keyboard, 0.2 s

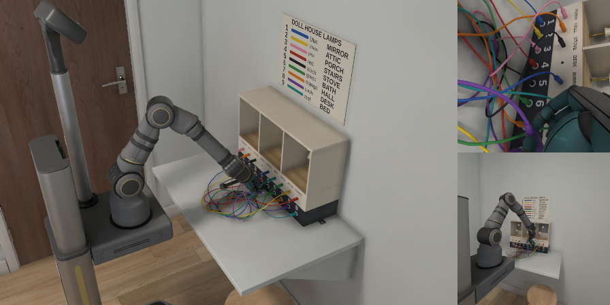R 111 1073 1392, 46 87 -15, 18 8 98, 1, tips 14 29 90, 15 48 92, 6 37 53. Base. Camera 1189, 0 54 84, 100 0 0

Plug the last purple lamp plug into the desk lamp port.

> a12 r7 w34 q8 j1 x1 thumb 0 -6 4 index -1 5 4
